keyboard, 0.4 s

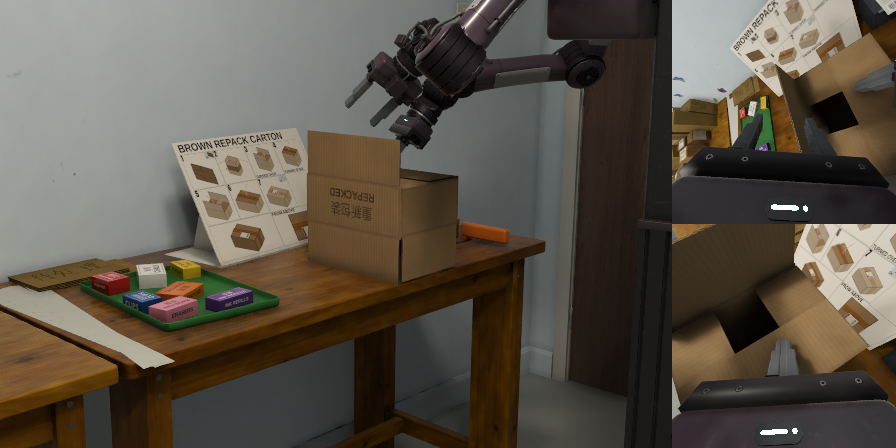R 108 301 2037, -62 76 -20, -31 0 95, 0. L 56 171 1916, -66 70 27, 75 58 32, 60. Base. Camera 520, 0 21 98, 100 0 0

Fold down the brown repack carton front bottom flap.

L> d3 f39 s20 i14 q16 l13
